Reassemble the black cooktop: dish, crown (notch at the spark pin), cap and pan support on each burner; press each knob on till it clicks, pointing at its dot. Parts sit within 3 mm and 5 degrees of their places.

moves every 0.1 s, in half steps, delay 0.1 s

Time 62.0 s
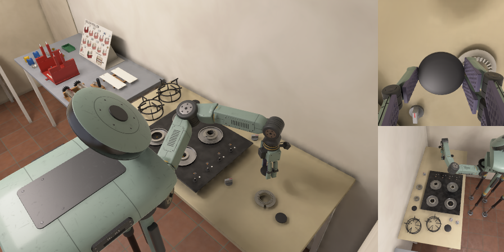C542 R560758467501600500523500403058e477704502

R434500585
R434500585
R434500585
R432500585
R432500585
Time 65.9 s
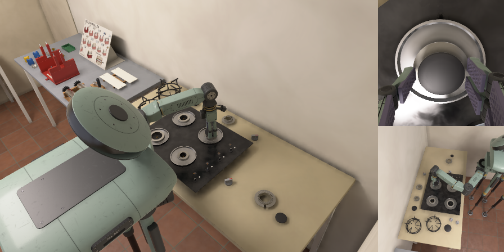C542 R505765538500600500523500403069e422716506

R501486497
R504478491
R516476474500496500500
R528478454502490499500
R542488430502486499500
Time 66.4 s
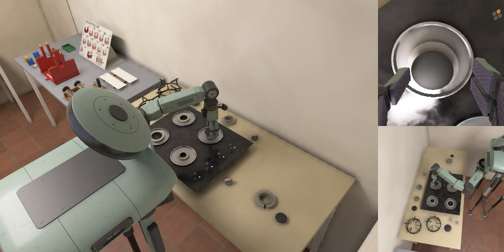C542 R508760532500600500527500404078e423713506

R551496412500484500500
R557500402498482501500
R556500400498482501500
R557500402500482500500
R557500402499482498500
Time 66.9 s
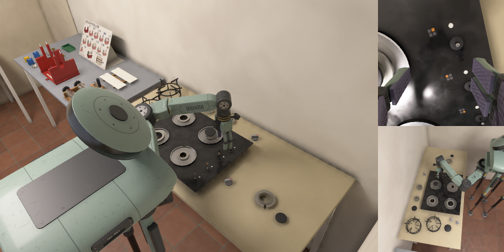C542 R523759507500600500542501409078e433708507

R558500400499482498500
R557500402500482500500
R559500401500482500500
R558500404497482499500
R556498405497482499500e582506497
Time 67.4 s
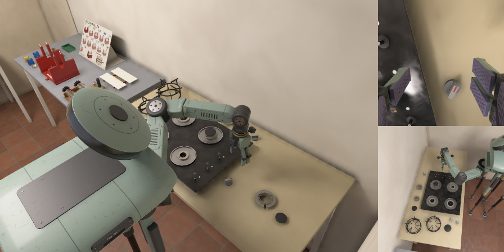C542 R538760480499600500557501418078e452701506

R556498400499482498500e591520497
R555500403499482498500e590506487
R557502402499482498500
R554510406500482500500e588492470
R552522414500484500500e589524476
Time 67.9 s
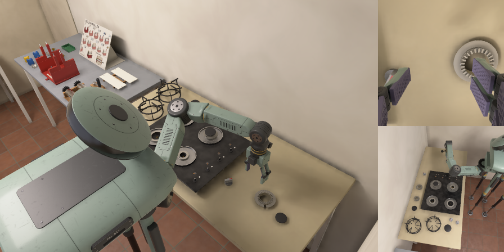C542 R553760453499600500571501429078e477702501

R542538433499488498500e571540485
R527548457499492498500
R511540478499496498500
R503524492
R500510500
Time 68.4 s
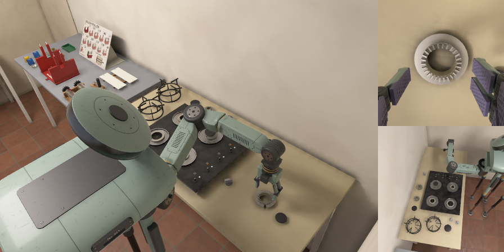C542 R559770442500600500575500434078e489708498

hold
hold
hold
R500504500
R500510500
R500520500
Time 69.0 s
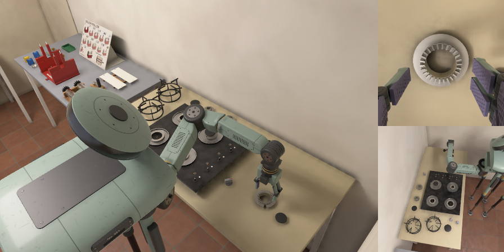C542 R560771442500600500575500434078e489709498

R500530500
R500536500
R500536500
R499524498
R497514499
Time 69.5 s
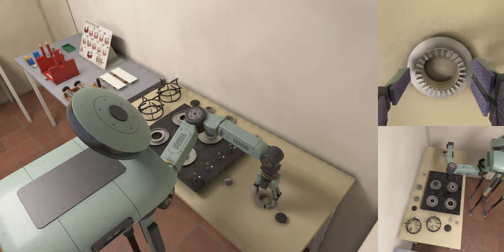C542 R560779442500600500575500434078e490713499

hold
hold
hold
R500500500500500500475
hold
hold
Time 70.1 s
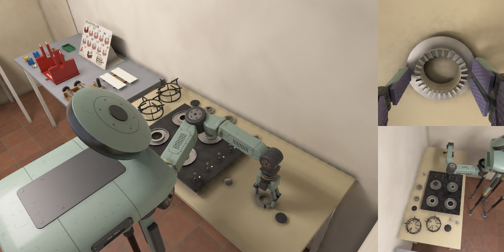C542 R559780442500600500575500434072e489713499

hold
hold
hold
hold
hold
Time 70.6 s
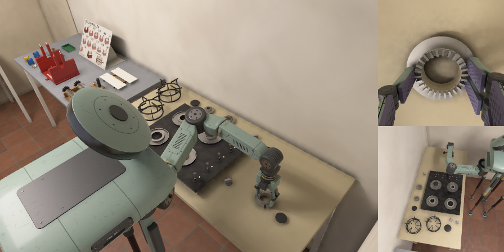C542 R559780442500600500575500434064e489713499

R501496502
R499488503
R487468509500502500500
R469444523500504500500
R453428536500506500500
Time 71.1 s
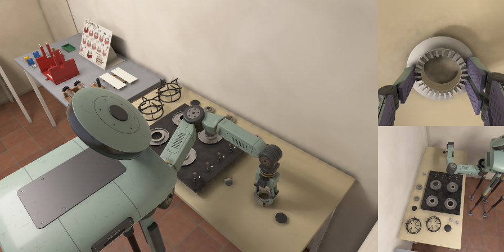C542 R556773444500600500574500433064e485710500

R440426545500508500500
R430438552501510502500e417486523
R423452561499510503500
R418472563499510503500
R415488565499512503500
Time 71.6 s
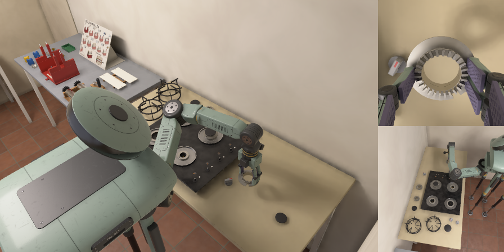C542 R538758459501600500568499427064e461706507

R413498566501512502500
R413500566501512502500
R412500569499512503500
R412502569499512503500e385506484
R413502566501512502500e389502475
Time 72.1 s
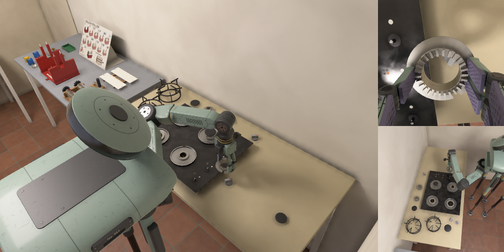C542 R514758478501600499559499420064e429711507

R412500564501512502500e389498466
R411500567499512503500e394492457
R414500568499512503500e404502455
R414500568500512500500e409496446
R415500565500512500500e418500448
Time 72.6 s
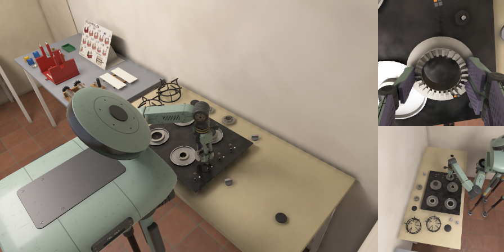C542 R491758496501600499550499413064e401712496

R411500567501512502500e427510451
R411500567501512502500e435496446
R412500569501512502500e443494447
R414500568501512502500e454504456
R415500567500512500500e461494455
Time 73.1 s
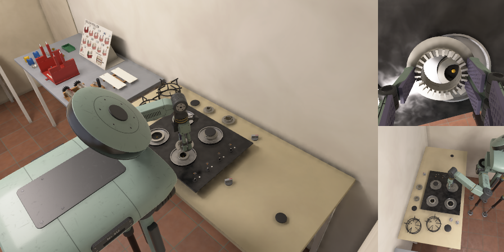C542 R467758515500600499539499408064e384713482

R415500567500512500500e467490459
R413498566503512501500e471502466
R415500565503512501500
R415504567501512502500
R420506562500512500500e492490484
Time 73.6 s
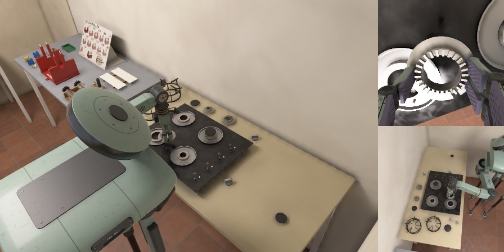C542 R443758533500600499528499404064e377714474

R434512551501508502500e494482485
R455518535501506502500e497498495
R475520522
R491514509
hold
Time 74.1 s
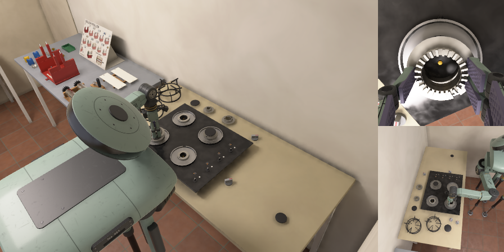C542 R432762542500600499524499403064e376713473

hold
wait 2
R500502500
R501506502500502500500
R501510502
R501512502
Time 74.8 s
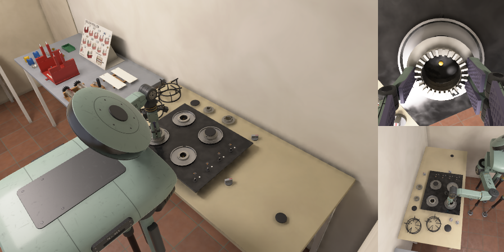C542 R432764542500600500523500403064e376714473

R500512500
R500510500
R500510500
R500510500
R500508500
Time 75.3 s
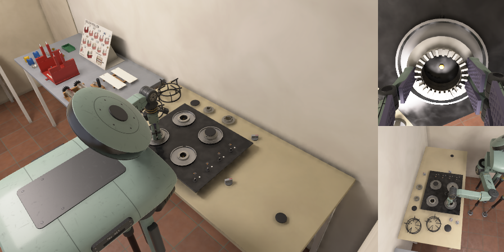C542 R433767542500600500523500403064e376715473

hold
hold
R500502500500500500511
hold
R498500501
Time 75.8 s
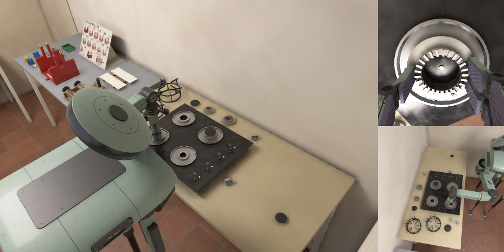C542 R433767542500600500523501403067e375716473

R498496501
R500490500
R500482500
R500464500
R500442500
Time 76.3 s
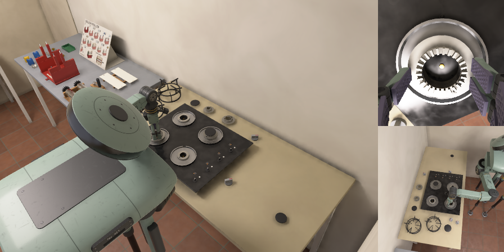C542 R432764542500600500523500403075e376713473

R502434499
R502436499
R500454500
R500474500
hold
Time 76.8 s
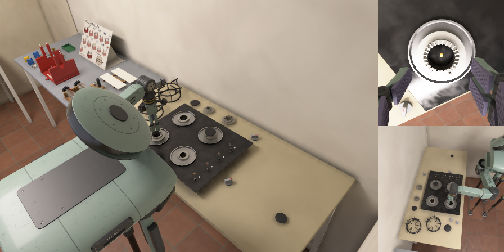C542 R432749542500600500523500403075e378707472

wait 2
R500500500
hold
B501503502
B502508506
B504514510
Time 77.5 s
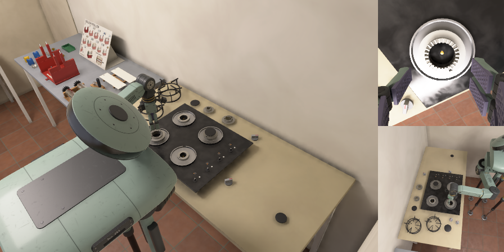C542 R431749543500600500524500403075e377707473

B506520514
B508524518
B509528522
B510533525
B511537527
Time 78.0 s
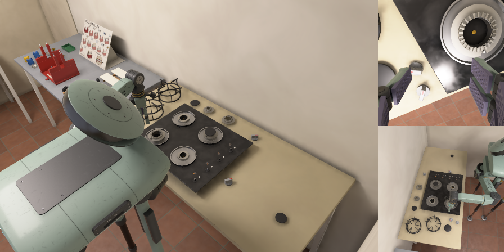C542 R413749558500600500531500405075e364707484

B512539528
B513540530
B513541531
B513543532
B512542531
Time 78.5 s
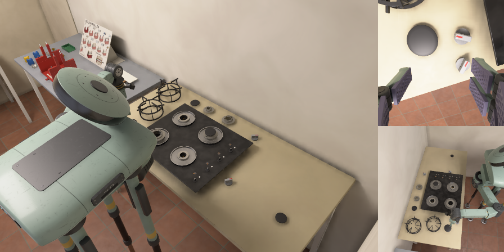C542 R382749578500600500541500409075e342707499

B512542531
B512538528
B511536527
B510533525
B509530522
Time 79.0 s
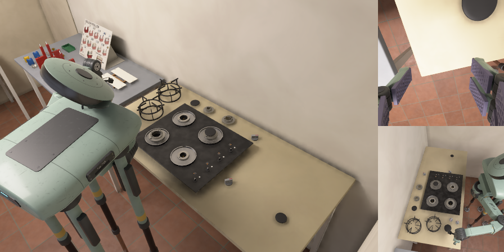C542 R351749594500600500551500414075e320707511

B508525518
B507520515
B505514511
B503509507
hold
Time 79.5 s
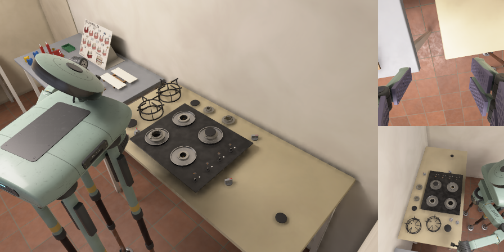C542 R336749600500600500555500417075e309707516

hold
hold
R506496503500502500460
R515494508500506500460
R540496515500514500460
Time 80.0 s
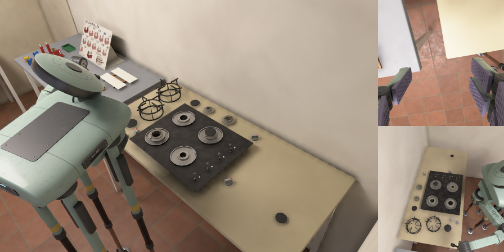C542 R337748601500600500553500415070e309706517

R563498526500522500460
R584500535500530500460
R598500541500536500467
R604500543500536500500
R601500542500536500500
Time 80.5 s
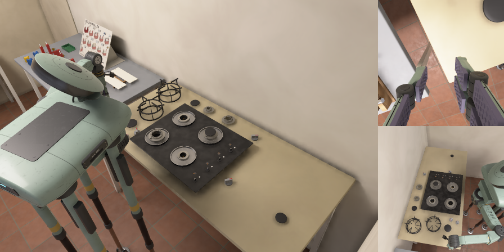C542 R360748610500600500528500404026e317706534

R598500541500536500500
R603500541502536499500
R604500543502536499500
R601500542502536499500
R602500544500536500500
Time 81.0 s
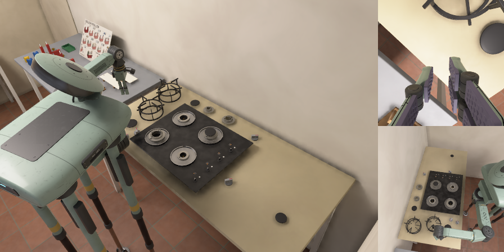C542 R388748621500600500493500400020e332706554

R601502542500536500500
R601500542502536499500
R601500542501536497500
R598500541502536499500
R601500542502536499500
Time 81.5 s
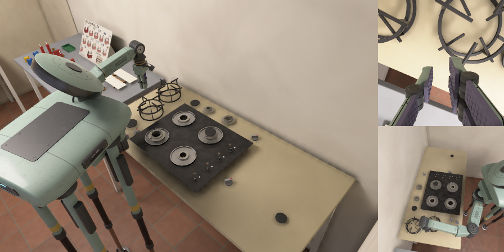C542 R416748632500600499460499408020e354707570

R604500543502536499500
R602500544502536499500
R597502542502536499500
R587506536502532499500
R566512526502522499500
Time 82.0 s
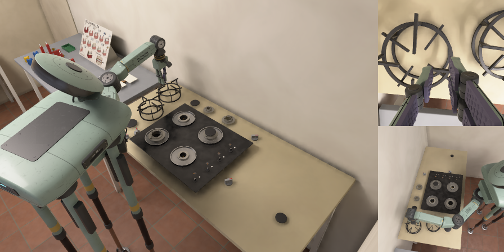C542 R443748643500600499432499427020e384708579

R542514519502514499500
R518512513503508501500
R505506506
R501502502502500499500
hold
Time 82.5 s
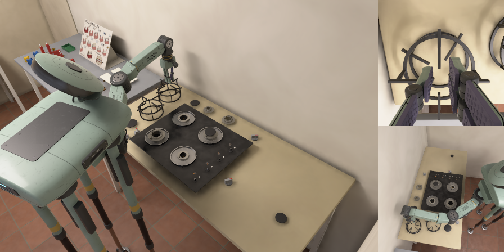C542 R449751645500600500427500432020e391710579

hold
hold
hold
R497500499
hold
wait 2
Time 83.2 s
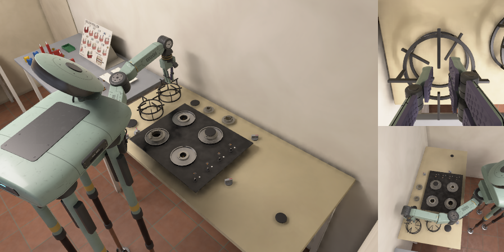C542 R449751645500600500427500431020e390710579

R502502499
R504506498
R507514496
R509522495500502500500
R508528498
R504532500
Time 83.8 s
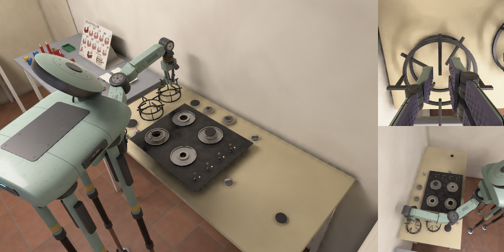C542 R450755644500600500427500432020e390712580

R502530499
R499524498
R500516500
R500510500
hold
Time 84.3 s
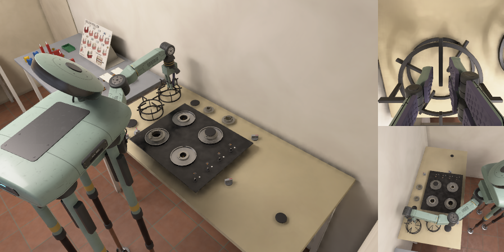C542 R451761644500600500427500432020e389715580

R500500500
hold
hold
R500500500500500500480
hold
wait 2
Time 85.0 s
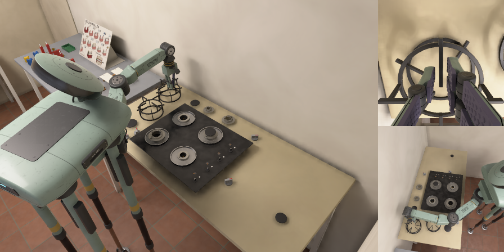C542 R451761644500600500427500432008e388715580

hold
hold
hold
hold
R502494499
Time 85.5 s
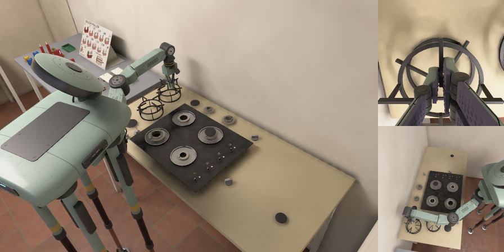C542 R451761644500600500427500432005e388715580

R503484496
R510466484500496500500
R523446466500492500500
R536442443500486500500
R548462423500482500500
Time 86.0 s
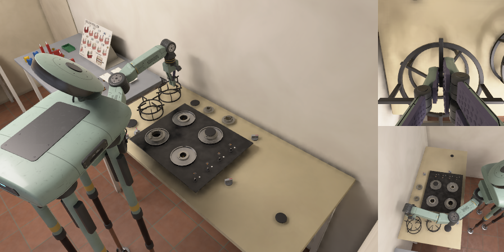C542 R455751637500600500431500428004e389709579

R555482410500480500500
R559494406500480500500
R558498404500480500500
R560498403498478501500
R558498404498478501500
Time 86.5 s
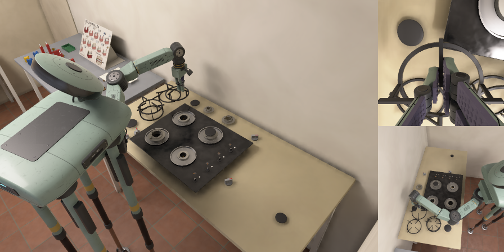C542 R471749611500600500446500416004e389705578

R559500406500480500500
R560500403499480498500
R559498406499478498500
R559498406500478500500
R559500406500480500500
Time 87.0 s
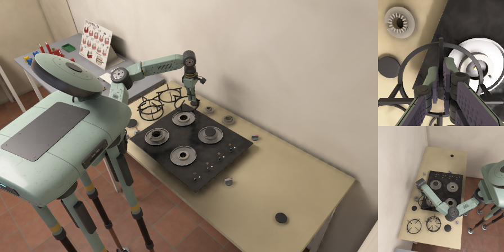C542 R486749585500600500465500406004e398702576

R560500403500480500500
R558498404500480500500
R561498405500478500500
R559500406499478498500e565502486
R557500407499480498500e568514487
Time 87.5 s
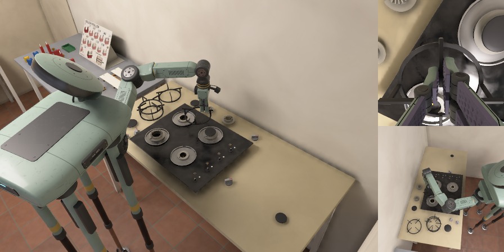C542 R502749559500600500484500401004e414699572

R556500409500480500500e568506480
R547502426500484500500
R536506443500488500500
R521518466499492498500
R510534484
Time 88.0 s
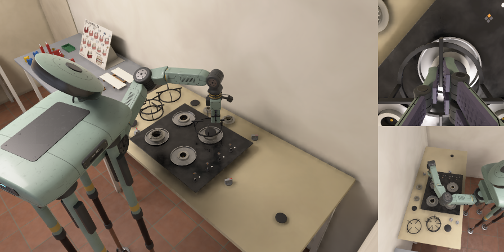C542 R514751541500600500498500400004e428699567

R503536496
R498524501
R498512501
R500504500
hold
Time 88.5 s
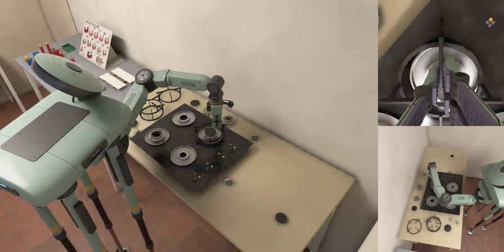C542 R514757540501600500498500400004e428702569

R500498500501500502500
hold
hold
R501500497
R502504495
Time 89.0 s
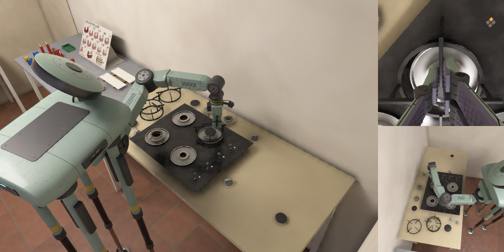C542 R514757540500600500498500400004e428702568

R503506494
R503504494
R503504494
R503504492
R502506495500502500500
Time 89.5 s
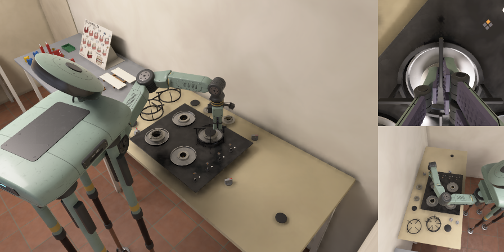C542 R515759538500600500498500400004e430703568

R501508497
R499508498
R500508500
R500508500
R500508500
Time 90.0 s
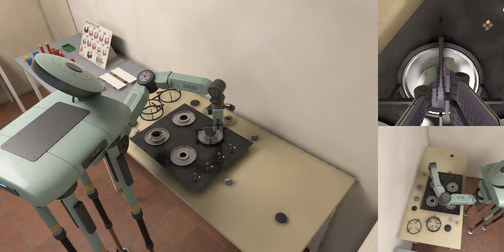C542 R515761538500600500497500400004e430704568

hold
R500502500
hold
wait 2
R500500500500500500540
R500498500500500500540
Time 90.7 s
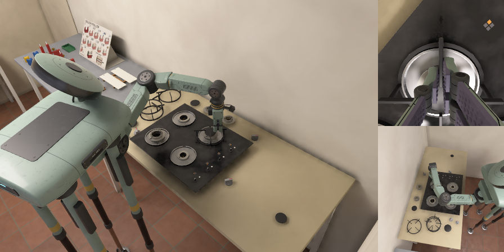C542 R515762538500600500497500400005e430704568

R500498500500500500540
R500496500500500500540
R500486500500500500540
R502476504500502500534
R507470517500508500500
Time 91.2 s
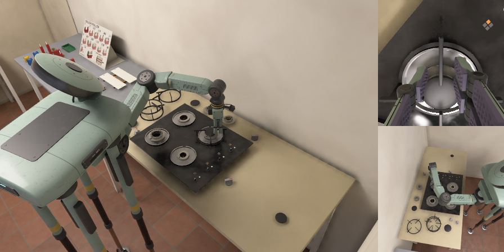C542 R515760538500600500497500400043e430703568

R515470537500518500500
R527480565500532500500
R538494584500542500500
R543504599500550500500
R545510603500552500500
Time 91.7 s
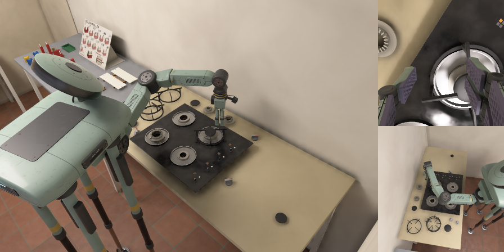C542 R522755554500600499470499405064e434706567

R543526599502550499500
R540542594502548499500
R532558574502538499500
R522562550502524499500
R511546526504512498500
